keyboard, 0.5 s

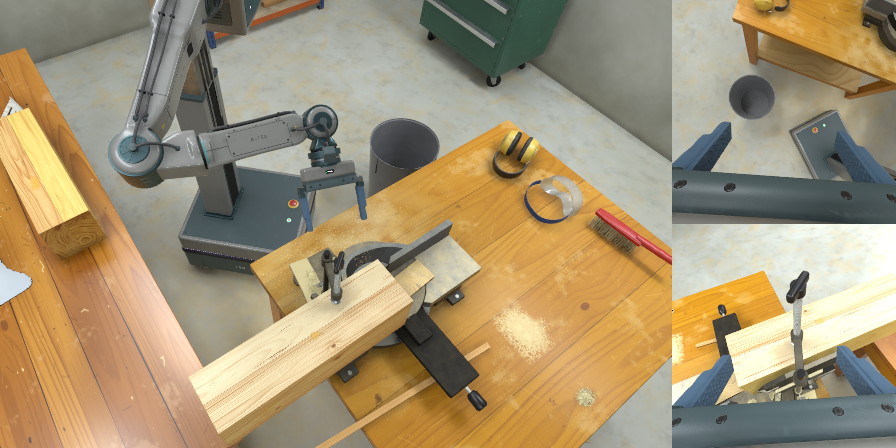R 32 844 591, 20 68 -70, -96 0 -28, 110. L 180 640 1569, 22 91 -34, -66 -12 -75, 110. Camera 1962, 3 82 57, 100 -4 0

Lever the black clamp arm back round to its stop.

R> a7 f79 s29 i2 e1 x40
